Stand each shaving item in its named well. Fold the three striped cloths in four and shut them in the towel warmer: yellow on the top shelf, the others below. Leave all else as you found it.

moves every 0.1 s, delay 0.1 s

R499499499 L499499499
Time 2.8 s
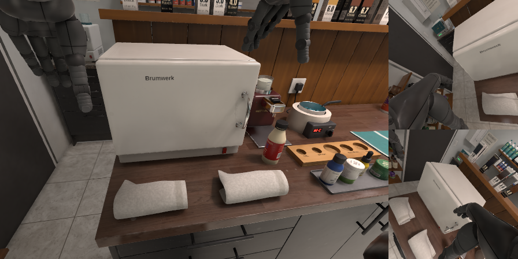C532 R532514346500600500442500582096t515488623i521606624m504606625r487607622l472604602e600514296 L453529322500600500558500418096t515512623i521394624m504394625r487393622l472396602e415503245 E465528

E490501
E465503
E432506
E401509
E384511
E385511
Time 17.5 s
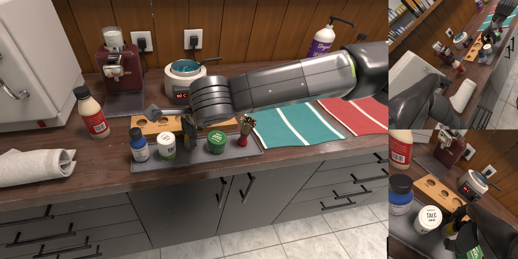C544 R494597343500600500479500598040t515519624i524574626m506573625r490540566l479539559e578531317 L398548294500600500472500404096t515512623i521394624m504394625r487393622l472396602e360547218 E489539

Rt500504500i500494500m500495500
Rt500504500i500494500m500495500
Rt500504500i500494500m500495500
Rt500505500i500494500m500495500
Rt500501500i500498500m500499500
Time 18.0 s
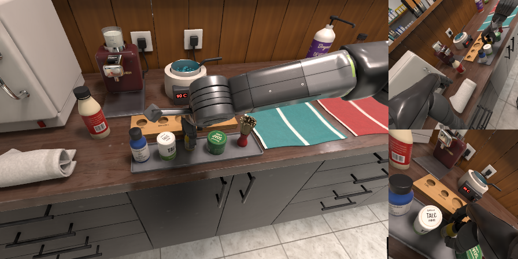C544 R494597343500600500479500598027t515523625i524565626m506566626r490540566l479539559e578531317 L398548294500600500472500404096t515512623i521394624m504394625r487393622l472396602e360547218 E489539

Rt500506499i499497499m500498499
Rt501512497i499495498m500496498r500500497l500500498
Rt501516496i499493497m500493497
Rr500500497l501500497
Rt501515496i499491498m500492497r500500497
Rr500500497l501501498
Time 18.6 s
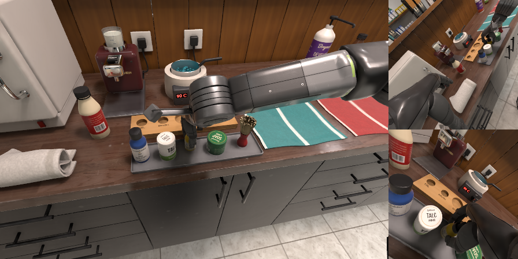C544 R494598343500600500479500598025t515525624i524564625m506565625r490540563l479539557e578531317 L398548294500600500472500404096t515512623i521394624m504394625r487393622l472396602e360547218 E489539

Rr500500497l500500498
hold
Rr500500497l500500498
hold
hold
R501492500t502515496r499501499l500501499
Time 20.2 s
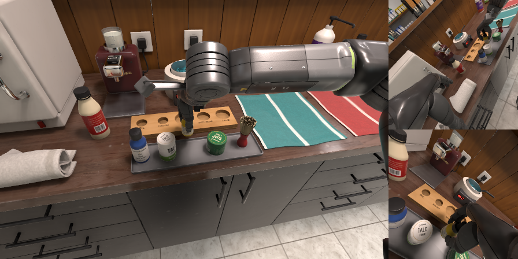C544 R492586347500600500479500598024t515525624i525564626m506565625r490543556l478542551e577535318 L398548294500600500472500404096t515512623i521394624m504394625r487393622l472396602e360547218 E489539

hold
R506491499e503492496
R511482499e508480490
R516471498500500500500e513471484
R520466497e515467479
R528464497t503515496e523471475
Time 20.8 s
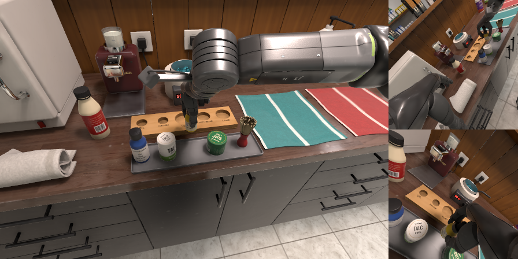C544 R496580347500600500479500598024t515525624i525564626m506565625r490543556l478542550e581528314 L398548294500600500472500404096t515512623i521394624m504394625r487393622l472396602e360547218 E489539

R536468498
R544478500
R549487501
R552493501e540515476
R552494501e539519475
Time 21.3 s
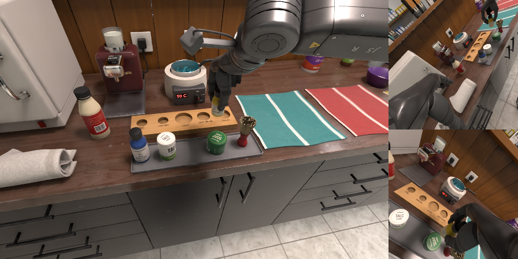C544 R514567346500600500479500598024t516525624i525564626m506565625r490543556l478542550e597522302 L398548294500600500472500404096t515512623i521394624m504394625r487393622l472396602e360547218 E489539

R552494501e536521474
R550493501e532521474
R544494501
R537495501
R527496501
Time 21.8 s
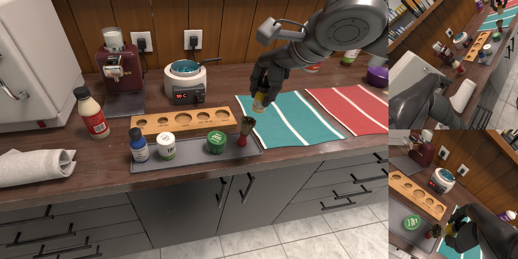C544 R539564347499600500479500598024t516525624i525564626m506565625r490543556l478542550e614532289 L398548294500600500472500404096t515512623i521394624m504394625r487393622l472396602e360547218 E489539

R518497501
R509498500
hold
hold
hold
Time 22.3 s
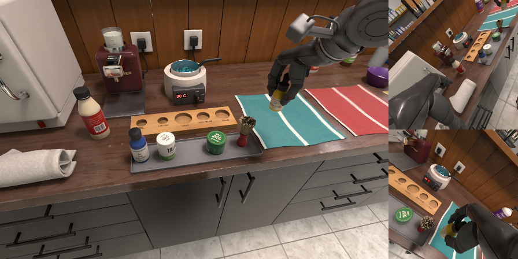C544 R547563347500600500479500598024t516525624i525564626m506565625r490543556l478542550e619535284 L398548294500600500472500404096t515512623i521394624m504394625r487393622l472396602e360547218 E489539

hold
Rt501515497i498491497m500493498
R500500501
hold
hold
hold
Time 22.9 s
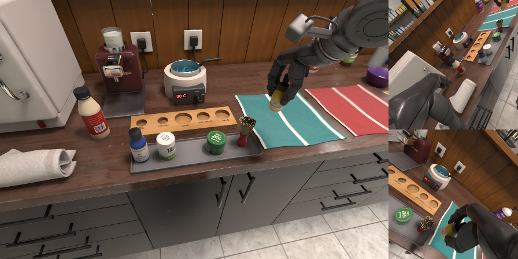C544 R547563348500600500479500598024t516524625i524563625m506564625r490543556l478542550e618535284 L398548294500600500472500404096t515512623i521394624m504394625r487393622l472396602e360547218 E489539

hold
R501499499
R502498499
R505498499500501500500
R507498500
R509498500500502500500e503497493
R511497499500502500500e503495491
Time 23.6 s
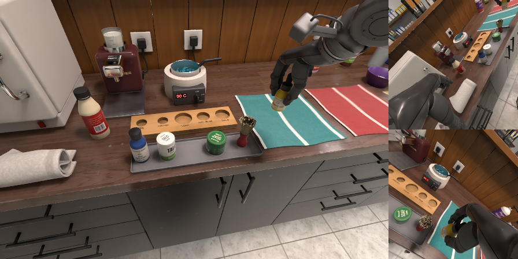C544 R549563347500600500480500598024t516524625i524563625m506564625r490543556l478542550e619536283 L398548294500600500472500404096t515512623i521394624m504394625r487393622l472396602e360547218 E489539

R512495498500503500500e504496490
R514496498500503500500e505498489
R515496498500503500500e505498488
R516496497500503500500e505497487
R518497496500503500500e505499487
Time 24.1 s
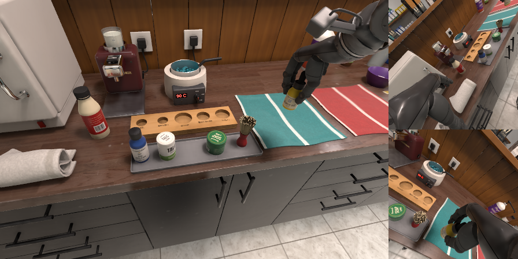C544 R556561346500600500485500599024t516524625i524563625m506564625r490543556l478542550e621534278 L398548294500600500472500404096t515512623i521394624m504394625r487393622l472396602e360547218 E489539

R519497496500504499500t501516496m500494498e506499486
R519497496500504499500e506502487
R520497495500504500500e506502485
R520498495499504500500e507504485
R519499494500504500500e506504486
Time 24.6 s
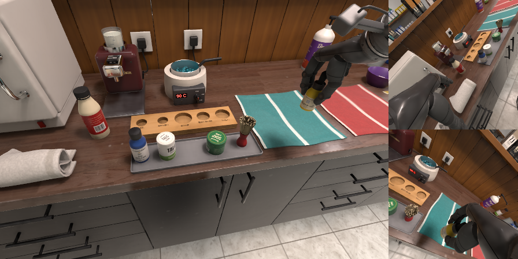C544 R566560344500600500492500600024t515524625i524563625m507565626r490543556l478542550e625535271 L398548294500600500472500404096t515512623i521394624m504394625r487393622l472396602e360547218 E489539

R518501494500504500500e506505486
R518501493500503500500e505505486
R517502493499503499500e505507488
R515503493e505509489
R512504494500502499500e504509491
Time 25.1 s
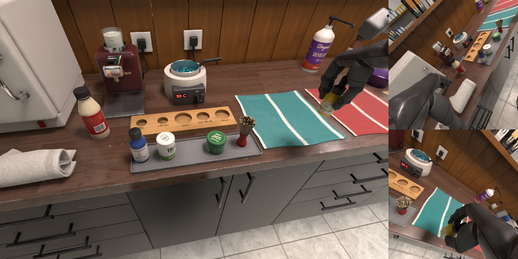C544 R575561341500600500498500600024t515524625i524563625m507565626r490543556l478542550e628538264 L398548294500600500472500404096t515512623i521394624m504394625r487393622l472396602e360547218 E489539

R511505494e504508490
R509506495500501500500e504509491
R507505495e504510492
R505507495e503509493
R502507496500499500500e502506494
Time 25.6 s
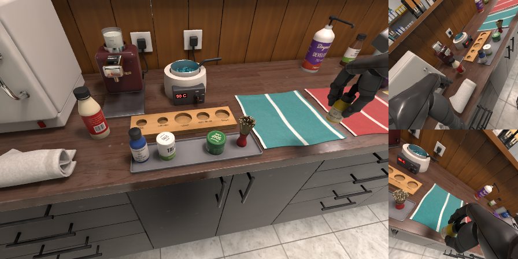C544 R580564338500600500499500600024t515524625i524563625m507565626r490543556l478542550e630543260 L398548294500600500472500404096t515512623i521394624m504394625r487393622l472396602e360547218 E489539

R500507497500498500500e502511498
R498507497500497500500e501513502
R496507498499497499500e502515504
R495505498499497499500e501511505
R494505499499497500500e501510505
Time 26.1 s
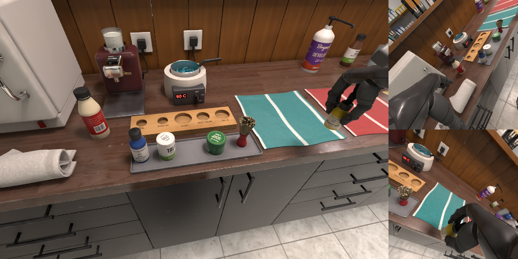C544 R579568336500600500495500600024t515524625i524563625m507565626r490543556l478542550e631549259 L398548294500600500472500404096t515512623i521394624m504394625r487393622l472396602e359547218 E489539

R493503500500496500500e501508504
R492504500500496500500e500507505
R491503500500496500500e500506505
R491502500500496500500e500504505
R492501500500496500500e499503505
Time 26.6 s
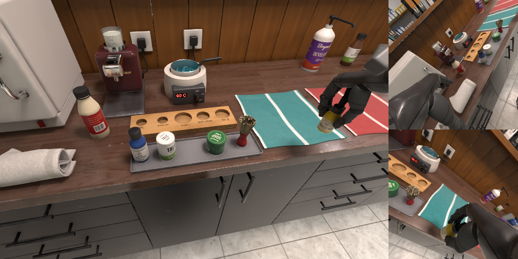C544 R575569336500600500489500599024t515524625i524563625m507565626r490543556l478542550e630552261 L398548294500600500472500404096t515512623i521394624m504394625r487393622l472396602e360547218 E489539

R493501500500497500500e499503504
R493501500500497500500t502516496i499493498m499493497e499502504
R493500500500497500500e499502504
R494500501500497500500
R495500501500497500500
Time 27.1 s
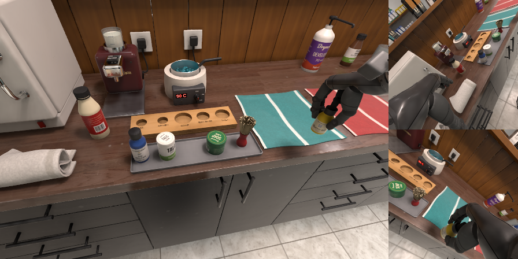C544 R572570335500600500483500599024t516525624i524563626m506564625r490543556l478542550e630554264 L398548294500600500472500404096t515512623i521394624m504394625r487393622l472396602e360547218 E489539

R495499500
R496499500500498501500
R497499500
R499500500500499500500
R499500500
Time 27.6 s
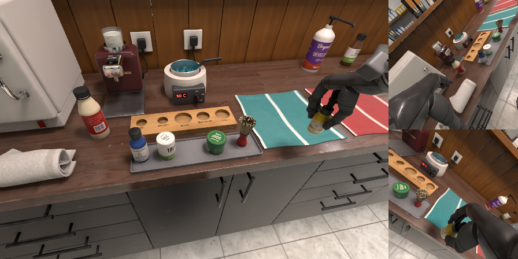C544 R570570335500600500480500598024t516525624i524563626m506564625r490543556l478542550e630555265 L398548294500600500472500404096t515512623i521394624m504394625r487393622l472396602e360547218 E489539

hold
hold
R492498504
R483497509
R474496514
R468495518
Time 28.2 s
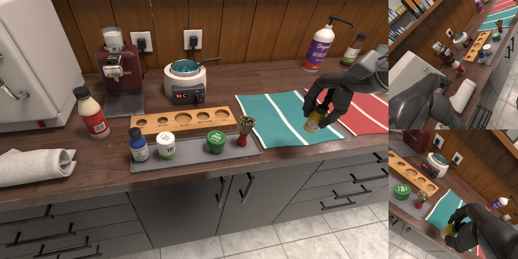C544 R567570337500600500479500598024t516525624i524563626m506564625r490543556l478542550e628558271 L398548294500600500472500404096t515512623i521394624m504394625r487393622l472396602e359547219 E489539

R462495521
R458494522
R456494521e465498546
R455495520e470487536
R455497516e470485531
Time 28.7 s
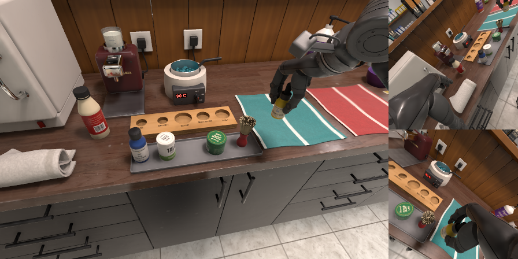C544 R547568347500600499479500598024t516525624i524563626m506564625r490543556l478542550e612565298 L398548294500600500472500404096t515512623i521394624m504394625r487393622l472396602e360547218 E489539

R453500512e467491530
R453503509e469491526
R453504509e467490524
R454503509
R453503509
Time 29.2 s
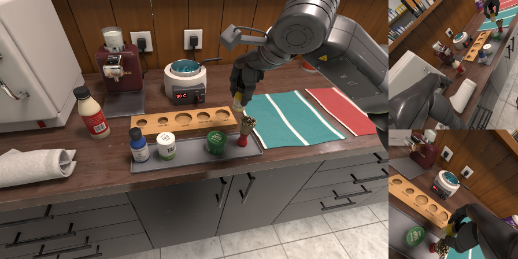C544 R524568354500600500479500598024t516525624i524563626m506564625r490543556l478542550e596559312 L398548294500600500472500404096t515512623i521394624m504394625r487393622l472396602e360547218 E489539

R453504509
R453503509
R453503508
R454503508
R453503508
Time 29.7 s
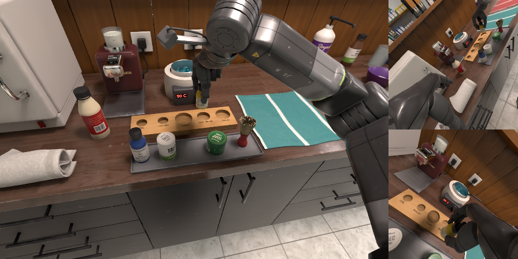C544 R500571358500600499479501598024t516525624i524563626m506564625r490543556l478542550e575557322 L398548294500600500472500404096t515512623i521394624m504394625r487393622l472396602e360547218 E489539

R454503509
R454503508
R455504508
R455509507
R457516506e463495499
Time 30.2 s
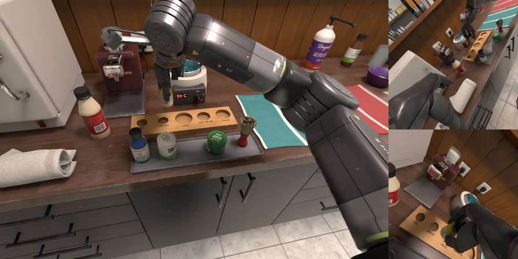C544 R475573363500600499479501598024t516525624i524563626m506564625r490543556l478542550e553554325 L398548294500600500472500404096t515512623i521394624m504394625r487393622l472396602e360547218 E489539

R460522504
R464525503
R475528501
R488527500
R497523500
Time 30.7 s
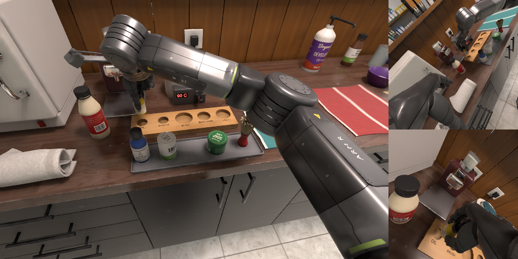C544 R456584365501600500479501598024t516525624i524563626m506564625r490543556l478542550e537555324 L398548294500600500472500404096t515512623i521394624m504394625r487393622l472396602e361547218 E489539

R501515499
R502508499
hold
hold
R501499499
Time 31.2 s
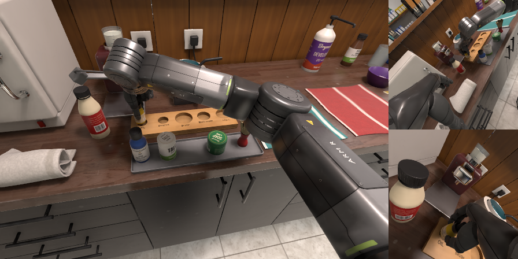C544 R455592365500600500479500598024t516525624i524563626m506564625r490543556l478542550e537559324 L398548294500600500472500404096t515512623i521394624m504394625r487393622l472396602e360547218 E489539

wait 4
R502498499
hold
R502497499
hold
hold
hold
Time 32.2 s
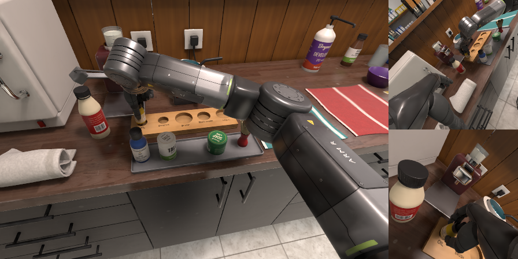C544 R455591365500600500479500598024t516525624i524563626m506564625r490543556l478542550e537559324 L398548294500600500472500404096t515512623i521394624m504394625r487393622l472396602e360547218 E489539

R502500499
R502501498
R503503498t500516496i498492498m500494498
R502503498
R501504499
R501503499
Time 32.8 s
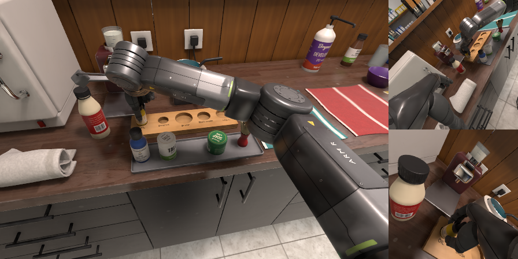C544 R455593365500600500479500598024t515525624i524563626m506565626r490543556l478542550e538559324 L398548294500600500472500404096t515512623i521394624m504394625r487393622l472396602e360547218 E489539

R501505499
R501498499
hold
R501498499
Rt503515496i499491497m500492497
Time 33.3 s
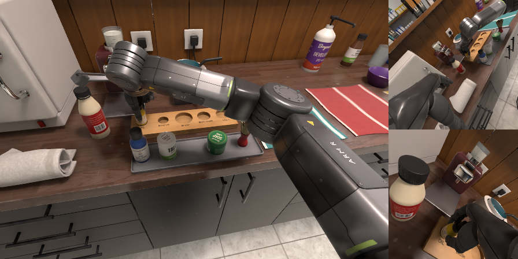C544 R455593365500600500479500598024t514525624i524564626m506566626r490543556l478542550e537559324 L398548294500600500472500404096t515512623i521394624m504394625r487393622l472396602e360547218 E489539

hold
hold
hold
R501500499
R501501499
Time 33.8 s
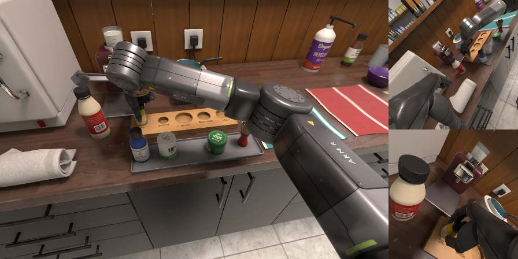C544 R455593365500600500479500598024t515525624i524563626m506565626r490543556l478542550e537559324 L398548294500600500472500404096t515512623i521394624m504394625r487393622l472396602e360547218 E489539

hold
R502501499
hold
R501501499
R501499500
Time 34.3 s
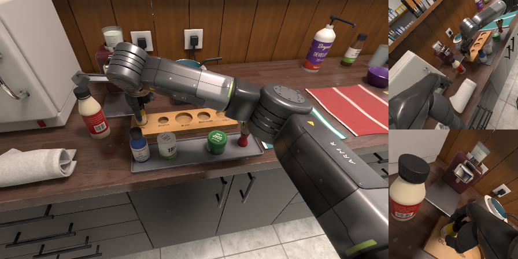C544 R455593365500600500479500598024t515525624i524564626m506565626r490543556l478542550e538560324 L398548294500600500472500404096t515512623i521394624m504394625r487393622l472396602e360547218 E489539

R501499499
R502499499
R502498497
R501498498
R500497499
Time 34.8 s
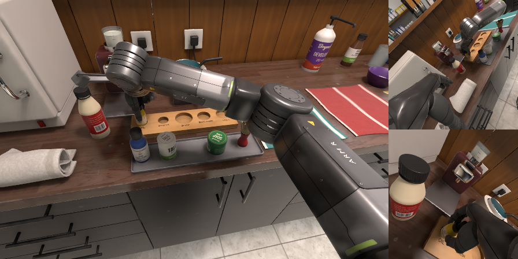C544 R455593364500600500479500598024t515525624i524564626m506565626r490543556l478542550e538559324 L398548294500600500472500404096t515512623i521394624m504394625r487393622l472396602e360547218 E489539

R499497500
hold
R501499499
R501500499
R501501499
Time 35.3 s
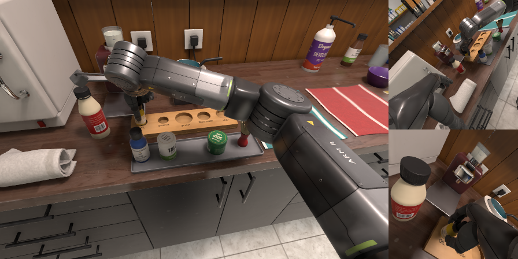C544 R455593365500600500479500598024t515525624i524564626m506565626r490543556l478542550e537559324 L398548294500600500472500404096t515512623i521394624m504394625r487393622l472396602e360547218 E489539

R501501499
hold
R502501499
R501501500
R501499501
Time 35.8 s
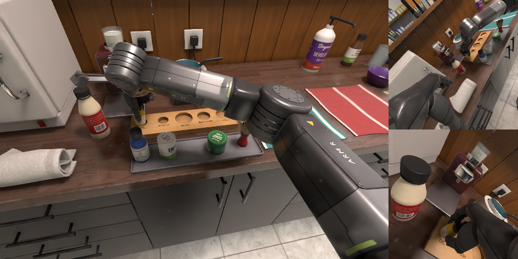C544 R455593365500600500479500598024t515525624i524564626m506565626r490543556l478542550e537559324 L398548294500600500472500404096t515512623i521394624m504394625r487393622l472396602e360547218 E489539

hold
R502499500
R502498500
R503498501
R502499500
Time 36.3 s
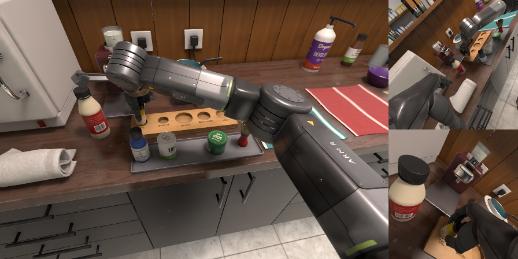C544 R455593365500600500479500598024t515525624i524563626m506565626r490543556l478542550e537559324 L398548294500600500472500404096t515512623i521394624m504394625r487393622l472396602e360547218 E489539

hold
R501500498
R501500499
R501501499
R501501500
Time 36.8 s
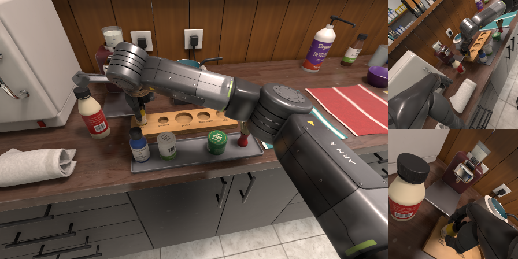C544 R455594365500600500479500598024t515525624i524563626m506565626r490543556l478542550e538559324 L398548294500600500472500404096t515512623i521394624m504394625r487393622l472396602e360547218 E489539

R501501499
R501501499
R501501499
hold
R501501499
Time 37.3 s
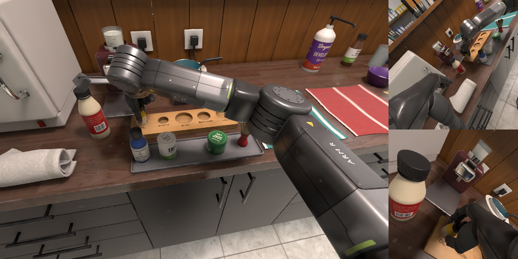C544 R455595365500600500479500598024t515525624i524563626m506565626r490543556l478542550e537560324 L398548294500600500472500404096t515512623i521394624m504394625r487393622l472396602e360547218 E489539

R501501499
R501501499
R501500500t503515497
R502501500
R502501499
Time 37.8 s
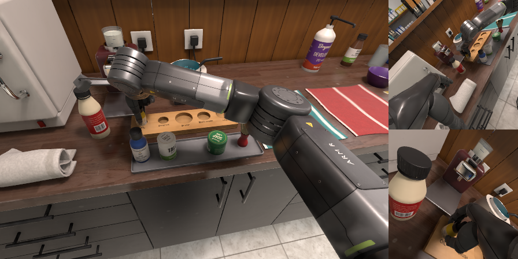C544 R455596365500600500479500598024t516525624i524563626m506565625r490543556l478542550e537560324 L398548294500600500472500404096t515512623i521394624m504394625r487393622l472396602e360547218 E489539

R501501499
R501500499
R501500499
R501501499
R501502499
hold
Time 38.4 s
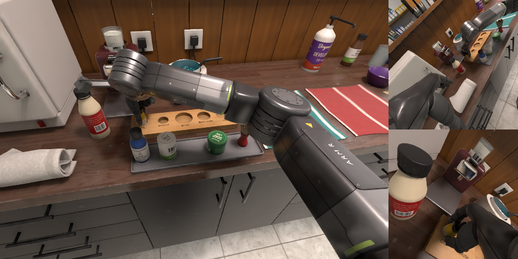C544 R455597365500600500479500598024t516524625i524563625m506564625r490543556l478542550e538561324 L398548294500600500472500404096t515512623i521394624m504394625r487393622l472396602e360547218 E489539

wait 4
R501501499t500516496
R501499500
hold
hold
hold
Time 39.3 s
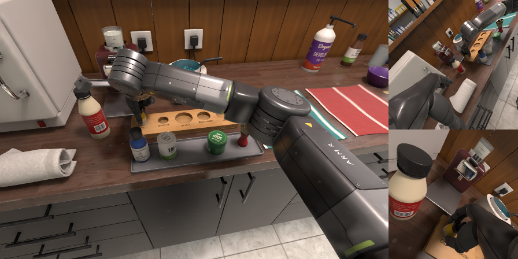C544 R455596366500600500479500598024t516525624i524563625m506564625r490543556l478542550e537561324 L398548294500600500472500404096t515512623i521394624m504394625r487393622l472396602e360547218 E489539

hold
Rt501512497i499494498m500495498
Rt500504499i500498499m500498499
Rt500499500i500501500m500501500
Rt500499500i500502500m500501500
Rt500499500i500502500m500502500
Rt500498500i500503500m500503500
Rt500495500i500507500m500507500r500499501l500499501
Rt500490500i500513500m500511500r500499502l501497503
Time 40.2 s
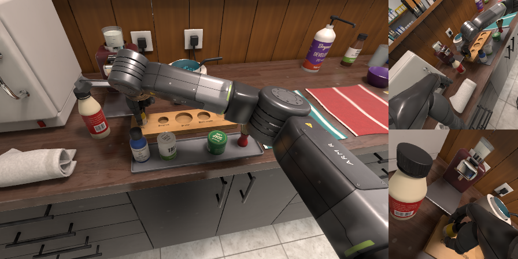C544 R455597365500600500479500598031t515521625i524567625m506568625r490543556l478542551e538561324 L398548294500600500472500404096t515512623i521394624m504394625r487393622l472396602e360547218 E489539

Rt500487500i499516500m500515500r500498506l500499504
Rt500489500i499514500m500513500r500499504l501498504
Rt500494500r500497504l501499506
Rt500498500r500498503l501499504
Rr500499503
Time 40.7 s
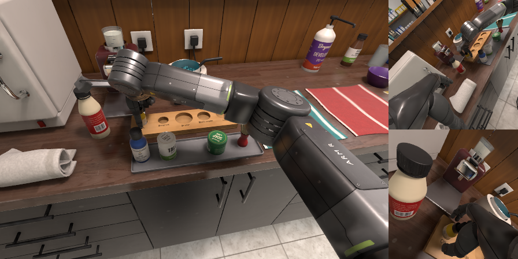C544 R455597365500600500479500598063t515507625i524586625m506585625r490540562l479539557e538561324 L398548294500600500472500404096t515512623i521394624m504394625r487393622l472396602e360547218 E489539

Rl500500501
R501497499r500500502l500500501
R501490499r500501502
R501481499
R501470499
R502463498
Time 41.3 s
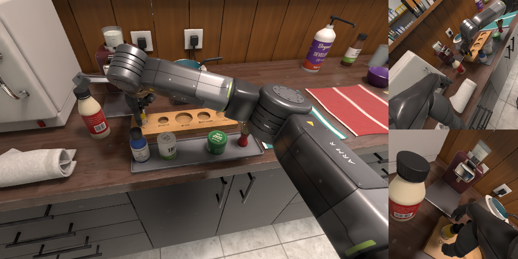C544 R455593365500600500479500598064t515507625i524586625m506586625r490540566l479539559e537559324 L398548294500600500472500404096t515512623i521394624m504394625r487393622l472396602e360547218 E489539

R504456498
R510457497500500501500
R525469494500500502500
R541485491500500503500e538503505
R550495489499500504500
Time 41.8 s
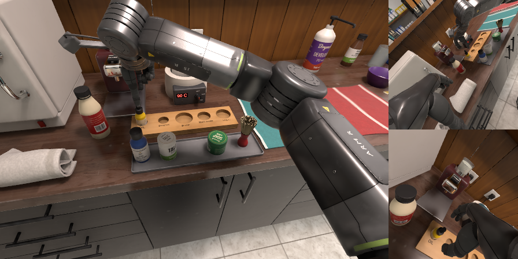C544 R459574364499600500479500598064t515507625i524586625m506586625r490540566l479539559e541549325 L398548294500600500472500404096t515512623i521394624m504394625r487393622l472396602e361547218 E489539

R551497488499500504500
R549497487499500503500
R549497486499500503500
R550497487498500503500
R551497488498500503500
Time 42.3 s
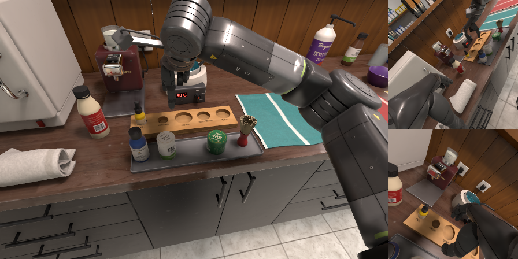C544 R483572358492600500479499598064t515507625i524586625m506586625r490540566l479539559e566553324 L398547293500600500472500404096t515512623i521394624m504394625r487393622l472396602e360547218 E489539

R550498488498500503500
R550498488499500503500
R550497488499500503500
R550497488499500504500
R550497488499500504500
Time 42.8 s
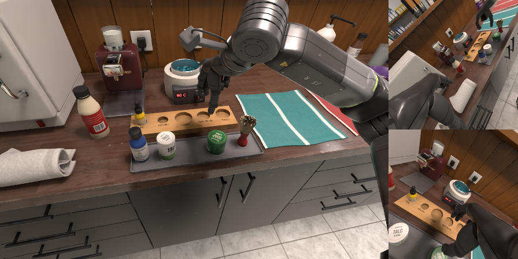C544 R508571352487599498479499598064t515507625i524586625m506586625r490540566l479539559e590557315 L398547293500600500472500404096t515512623i521394624m504394625r487393622l472396602e360547218 E489539

R549500488499500503500
R546509490
R540519493
R526527497
R511529499
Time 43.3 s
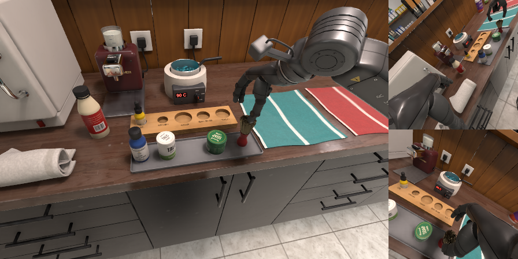C544 R531575347482598497479499598064t515507625i524586625m506586625r490540566l479539559e612560298 L398547293500600500472500404096t515512623i521394624m504394625r487393622l472396602e360547218 E489539

R501524500
R500517500
R500509500
hold
hold
